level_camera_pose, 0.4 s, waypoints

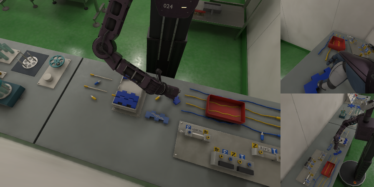R 166 755 389, 16 90 41, 94 -2 -33, 33, tips 12 8 104, 13 71 106, 5 37 62, -8 33 56, -18 33 50. Base. Camera 808, -2 90 44, 100 2 0
R542689347516590541594498467033t500500500i500500500m500500500r500500500l500500500 B500500500

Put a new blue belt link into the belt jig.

R542689347530590533579497438033i500501500r500500499
